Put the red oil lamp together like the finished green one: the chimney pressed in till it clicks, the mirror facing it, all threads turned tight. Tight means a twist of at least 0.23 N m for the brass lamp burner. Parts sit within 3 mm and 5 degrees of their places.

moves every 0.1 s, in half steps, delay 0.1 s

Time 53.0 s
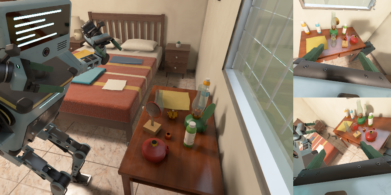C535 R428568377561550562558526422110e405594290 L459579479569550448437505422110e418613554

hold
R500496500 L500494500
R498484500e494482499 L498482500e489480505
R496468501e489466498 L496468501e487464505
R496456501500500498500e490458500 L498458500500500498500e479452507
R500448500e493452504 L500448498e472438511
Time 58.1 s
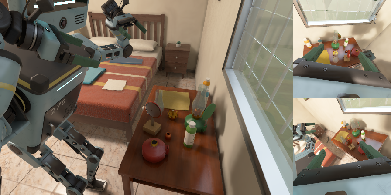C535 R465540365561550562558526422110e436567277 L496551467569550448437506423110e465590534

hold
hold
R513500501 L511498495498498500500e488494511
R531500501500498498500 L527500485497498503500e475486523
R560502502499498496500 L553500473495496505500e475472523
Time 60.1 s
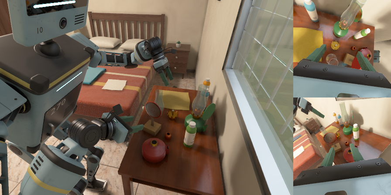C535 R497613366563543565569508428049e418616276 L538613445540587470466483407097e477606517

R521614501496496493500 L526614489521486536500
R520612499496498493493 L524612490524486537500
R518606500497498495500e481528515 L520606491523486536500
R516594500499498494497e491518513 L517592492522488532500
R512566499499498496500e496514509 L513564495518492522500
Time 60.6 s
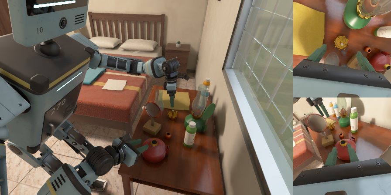C535 R503646367563541566572501430030e410629281 L545646443507600495483496401094e487612497

R508540498e499510506 L507538496512494514497e516490473
R502518500 L502514500e509486494
R500506500500500498500 L500504502500500502500
R500500500
hold
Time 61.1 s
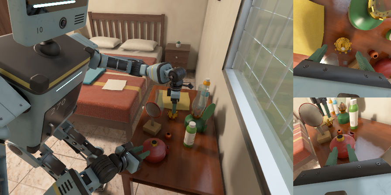C535 R504652367563540566572500431030e409630282 L546651442500600500486500401091e489610494

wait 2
E501502
E510519
E526548
E543579
E554598
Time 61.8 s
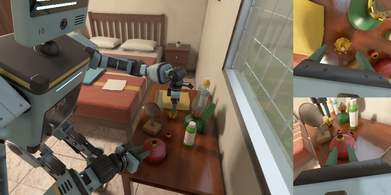C535 R504651367563540566572500431030e409630282 L546651442500600500486500401091e489610494

E554598
E542577
hold
hold
hold
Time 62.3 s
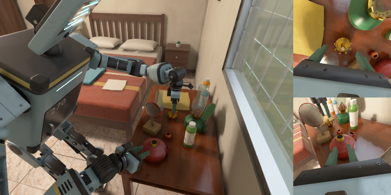C535 R504651367563540566572500431030e409630282 L546651442500600500486500401091e489610494

hold
hold
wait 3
Le505480510
Le509464517
L500498500e509460517
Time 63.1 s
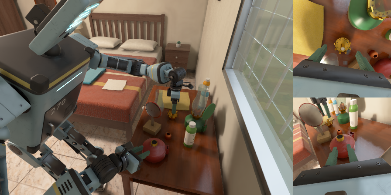C535 R504651367563540566572500431030e409630282 L546651442500600500485500401091e489609495

Le507462512
L498500498e507462510
Le507462510
Le506464508
Le506464506
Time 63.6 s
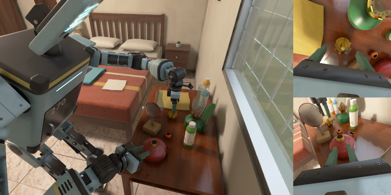C535 R504652367563540566572500431030e409630282 L546651442500600501486501401091e491598498

Le506464504
hold
L500498498
hold
hold
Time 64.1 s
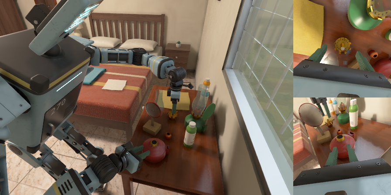C535 R504651367563540566572500431030e409630282 L546651442500600501486501401091e492592499

hold
L500510500
L498522500500500500494
L498538500
L498550500500500500491
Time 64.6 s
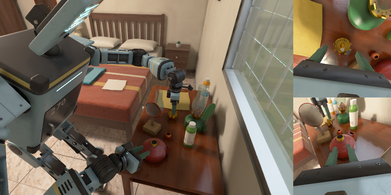C535 R504651367563540566572500431030e409630282 L545655442500600501486501401085e492594499

L498550500
L500542500
L500528500e500504496
L500514500
hold
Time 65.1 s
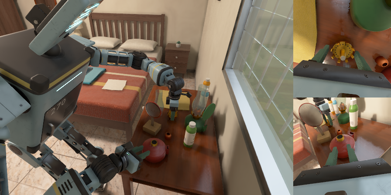C535 R504651367563540566572500431030e409630282 L545665442500600501485501401080e492597498

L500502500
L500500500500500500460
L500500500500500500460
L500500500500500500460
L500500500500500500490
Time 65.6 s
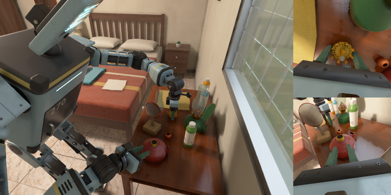C535 R504651367563540566572500431030e409630282 L545665442500600501485501401066e492597498

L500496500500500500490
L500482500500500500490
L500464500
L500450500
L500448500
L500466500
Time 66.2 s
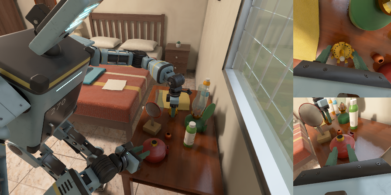C535 R504651367563540566572500431030e409630282 L545657442501600501485501401068e492593499

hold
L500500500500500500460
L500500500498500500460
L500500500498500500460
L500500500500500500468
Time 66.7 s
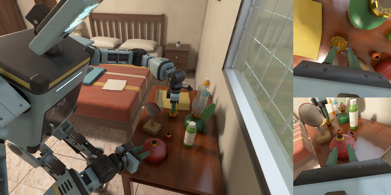C535 R504651367563540566572500431030e409630282 L545654442501600500485500401032e492592499

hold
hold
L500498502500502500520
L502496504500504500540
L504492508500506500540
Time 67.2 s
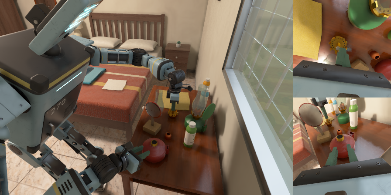C535 R504651367563540566572500431030e409630282 L545654442500600500484500401006e492592500

L503488510500508500540
L503488510500510500540
L503488510500510500540
L503492510500506500535
L502496506500504500500
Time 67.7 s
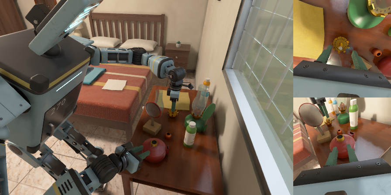C535 R504651367563540566572500431030e409630282 L546651445500600500477500403078e492591501

L500498504
hold
hold
hold
L500510498
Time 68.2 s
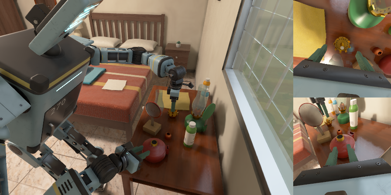C535 R504651367563540566572500431030e409630282 L546650446500600500476500403092e492591502

L500522498500500500494
L500540500
L500552502500500500495
L500552500
L500544500
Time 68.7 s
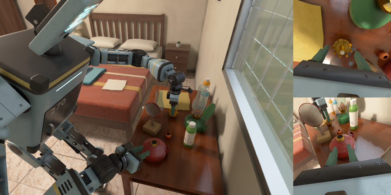C535 R504651367563540566572500431030e409630282 L546660446500600500475500403081e491594501

L500530500
L500516500
L500506500
hold
hold
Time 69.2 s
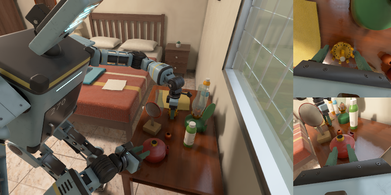C535 R504651367563540566572500431030e409630282 L546665446500600500475500403081e491597499

L500500500500500500460
L500500500500500500460
L500500500500500500460
L500500500500500500460
L500496500500500500490
L500482500500500500490
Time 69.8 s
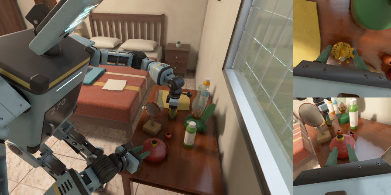C535 R504651367563540566572500431030e409630282 L546665446500600500475500403066e491597499

L500464500500500500490
L500448500
L500446498
L500466500
hold
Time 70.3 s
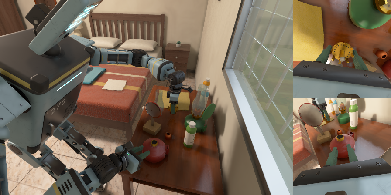C535 R504651367563540566572500431030e409630282 L546656445500600500475500403066e491593501

L500500500
hold
L498498498
R502502504 L496486494500496500500
R506508508 L493470488500488502500
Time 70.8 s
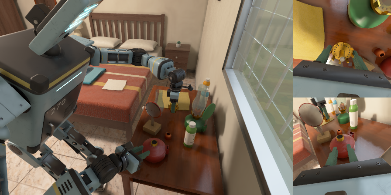C535 R504652367563540566572500431030e409630282 L546653445500600500477500403066e492592501

R507514514 L487442475500478502500
R509518519 L484416463500470500500
R509520517 L481398455500466500500
R507520512 L477396451500462502500e514452475
R504518506 L473404444500460502500
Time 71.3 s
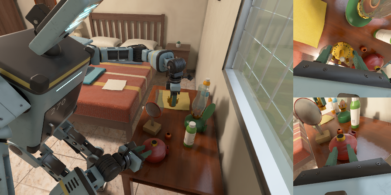C535 R507656371563540566572500431030e412634287 L541630435500600500506500400066e494583497

R502514502 L468420436500460502500
R500514500500500502500 L461448420500460502500
R500516500 L458472405500460502500
L454492395500460502500
L452502393500460502500
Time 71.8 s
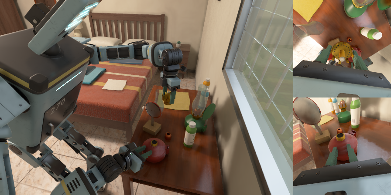C535 R507657371564539566572499431030e412634287 L530617411500600500543500410066e499577481

L454522397500460502500
L458540403500460502500
L461560414500462502500
L466572424500464500500
L474572436500470500500
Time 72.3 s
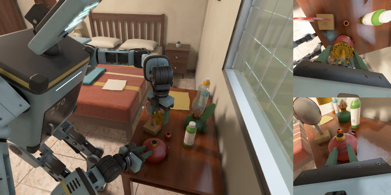C535 R507657371564539567572499431030e412634287 L519628388500600500570500429066e500581465

L479558449498478500500
L486538467498488500500
L493518484
hold
L502502500
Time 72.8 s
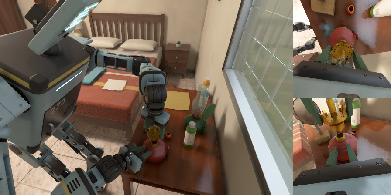C535 R507657371564539567572499431030e412634287 L514639378501600500579499439066e498588455

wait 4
L504502500
hold
hold
hold
L500504500
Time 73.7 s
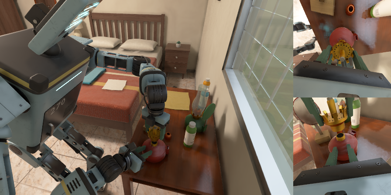C535 R507657371564539566572499431030e412634287 L515639378501600500579499439066e498589455

L502510500
L502520500
L502526500502500500500
L502526500
L502522500
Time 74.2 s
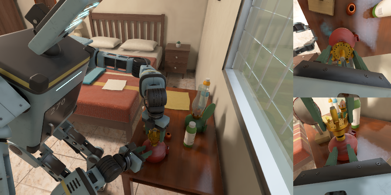C535 R507657371564539566572499431030e412634287 L515644378501600500579500439066e498590454

L502520502
L502516502
L502510500
L502506500
hold
L502508500
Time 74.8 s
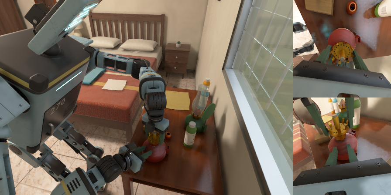C535 R507657371564539566572499431030e412634287 L515647378501600500579500439066e498593454

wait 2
L502508500500518498500
L502508500500544498500
L502508500498576498500
L502508500498602498500e504488504
L502506498498612498500
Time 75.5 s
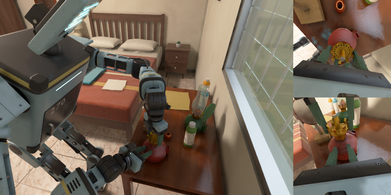C535 R507657371564539566572499431030e412634287 L515647378501600501547500412066e498592454

L502506498496612498500
L502506498496612498500
L502506498494612498500
L502506498494614498500
L500506498496614500500
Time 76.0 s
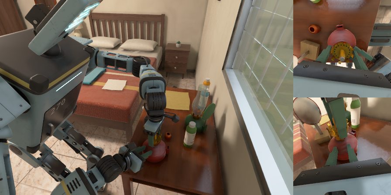C535 R507657371564539566572499431030e412634287 L515647378501600500437501422066e499589455

L500506498496612500500
L500506498498614500500
L500506498498614500500
L500506498498612500500
L500504498498614500500
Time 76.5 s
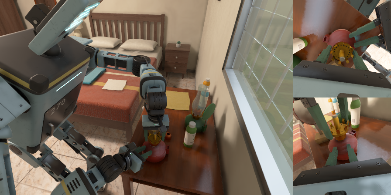C535 R507657371564539566572499431030e412634287 L515647378500600499400500507066e499588455

L500504498498612498500
L500504498498612498500
L500504498498614498500
L500504498496614496500
L500504498494612496500
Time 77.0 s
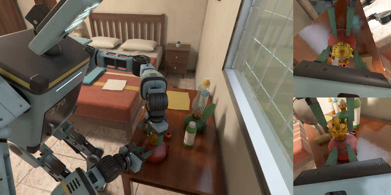C535 R507657371564539566572500431030e412634287 L515648379498600502458498591066e499587454

L500504498494614498500e502492504
L500504498494618498500
L500504498494618500500
L500504498496614500500
L500502498496602500500
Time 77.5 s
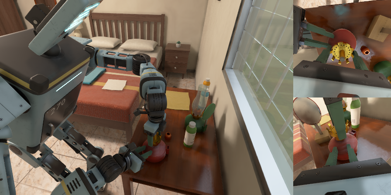C535 R507657371564539566572500431030e412634287 L515648379500600502561498579066e499586453

L500502498496574502500
L500502498498542502500
L500502498498518502500
L500502498498506502513
hold
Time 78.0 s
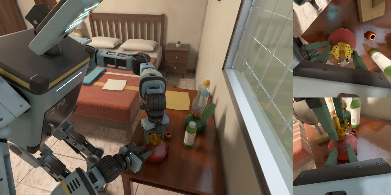C535 R507657371564539566572500431030e412634287 L515648379501600502591498541066e499585454

hold
hold
L502502500500492502500
L502502500500476502500
L502500500500452500500
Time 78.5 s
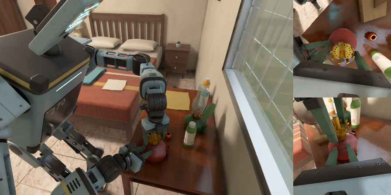C535 R507657371564539566572500431030e412634287 L515648378500600501589500545079e499586454

L502500500502420500500
L500500500502396502500
L500502500502386502500
L502502500500384502500
L502500500500386502500
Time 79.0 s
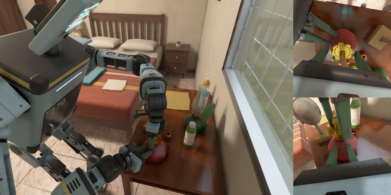C535 R507657371564539566572500431030e412634287 L515648378500600501523499597079e499587454

L502500500502388504500
L502502500502388504500e500498500
L500502500502388502500
L500500500500390500500
L502500500500388502500
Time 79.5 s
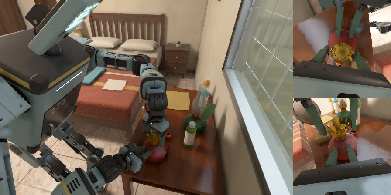C535 R507657371564539566572500431030e412634287 L515648378499600500425499567079e499587454

L502500500502388502500
L502502498502388502500
L502502498500388502500
L502500500500388502500
L502500500502390502500
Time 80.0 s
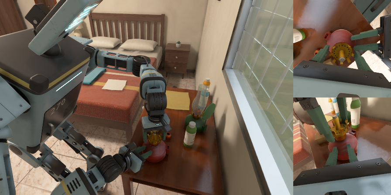C535 R507657371564539566572500431030e412634287 L515648378500600499406499467079e499589455

L502500500502388502500
L500502500502390502500
L500502500502388502500
L502502500500388502500
L502500500500388502500
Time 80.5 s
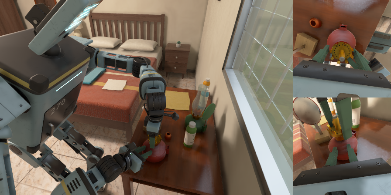C535 R507657371564539566572500431030e412634287 L515648378501600499484500401079e498590455

L502500500502388504500
L502500500502390504500
L502502500502392502500e500500498
L500502500502400502500
L500500500502418502500
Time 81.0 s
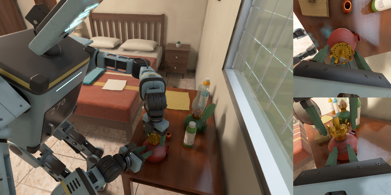C535 R507657371564539566572500431030e412634287 L515648378501600500583500444079e498592454

L502500500500452500500
L502502500500480500460
L502502500500494500460
L502502500500500500460
L502500500500500500490
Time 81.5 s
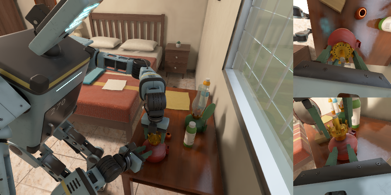C535 R507657371564539566572499431030e412634287 L515648378501600501593499464066e498592454

L502500500500500500490
L502500500500500500490
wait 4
L502500500500520500500
L502500500500544500500
L502502500500574498500
L502502498498602498500
L502502498498612498500
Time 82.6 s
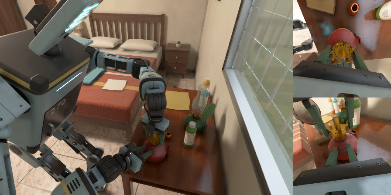C535 R507657371564539566572499431030e412634287 L515648378501600501577500436066e498592454

L502502498496612498500
L502502498496612496500
L502502498494612496500
L500502498494612498500
L500502498494612500500
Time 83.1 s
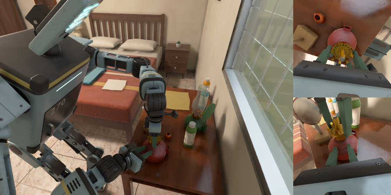C535 R507657371564539566572499431030e412634287 L515648378501600501481501402066e498590454

L500502498496610502500
L500502498496612502500
L500502498496612502500
L500502498496612502500e500494502
L500502498498612502500
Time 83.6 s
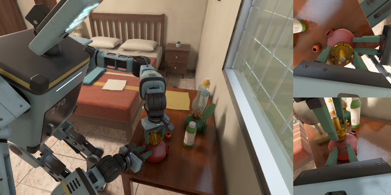C535 R507657371564539566572499431030e412634287 L515648378501600500405501469066e499589455

L500502498498610500500
L500502498498612500500
L500502498498612500500
L500502498498612498500
L500502498498612498500
